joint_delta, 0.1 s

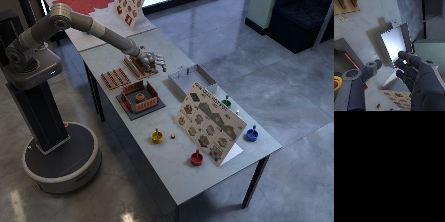R joints -32 47 25 93 -53 6 43, 523 620 1015, 29 60 -75, 56 53 64, 40, tips 0 -33 176, 30 30 178, 0 30 178, -30 31 178. Torso joints 844. Base. Camera 1610 -412 2199, -48 49 -73, 71 70 0

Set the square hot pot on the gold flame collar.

R588599625419479537315501t500500500i500500500m500500500r500500500
